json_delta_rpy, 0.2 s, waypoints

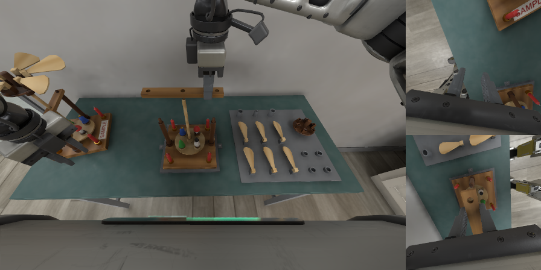R 395 -11 1105, 0 1 -100, -100 -3 0, 25. L 270 360 982, 0 0 -100, 89 -46 0, 34. Base. Head 0 57. Camera 110 1 1333, 55 0 -84, 0 -100 0

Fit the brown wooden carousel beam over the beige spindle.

{"right": {"position": {"x": 0.0, "y": 1.0, "z": -7.0}, "rotation": {"roll": -0.2, "pitch": 0.1, "yaw": 0.3}, "grip": 0.00}, "left": {"position": {"x": 0.0, "y": -0.3, "z": 0.1}}, "base": {"forward": -0.1, "left": 0.0, "turn_left": 0.0}}
